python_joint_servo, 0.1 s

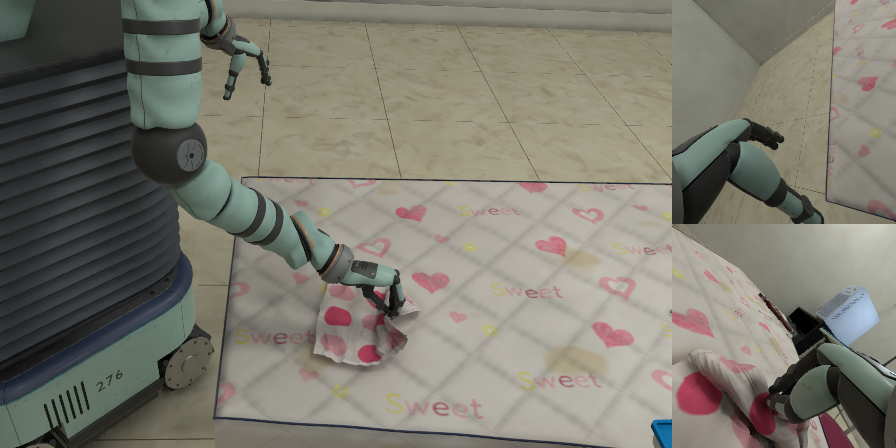R joints 11 11 7 63 -67 -47 136, 370 -474 48, 21 -34 -92, 48 -78 40, 0, tips 13 29 104, 18 38 104, 3 37 105. L joints 38 8 -47 105 10 -103 89, 466 -20 252, 0 0 -100, -100 0 0, 81, tips 13 10 103, 18 -89 104, 3 -89 105. Torso joints 16. Camera -312 -911 812, 62 51 -60, 67 -74 5
right.servo_j([0.193, 0.193, 0.128, 1.104, -1.169, -0.812, 2.380])
right.gripper.move(0.000)
right.move_thumb(0.013, 0.029, 0.104)
right.move_index(0.018, 0.038, 0.104)
right.move_middle(0.003, 0.037, 0.105)
left.servo_j([0.657, 0.134, -0.827, 1.836, 0.172, -1.803, 1.555])
left.gripper.move(0.081)
left.move_thumb(0.013, 0.010, 0.103)
left.move_index(0.018, -0.089, 0.104)
left.move_middle(0.003, -0.089, 0.105)
torso.move(0.016)

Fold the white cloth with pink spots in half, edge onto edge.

right.servo_j([0.194, 0.185, 0.117, 1.086, -1.213, -0.838, 2.438])
right.move_thumb(0.016, 0.053, 0.093)
right.move_index(0.014, 0.021, 0.095)
right.move_middle(0.004, 0.030, 0.100)
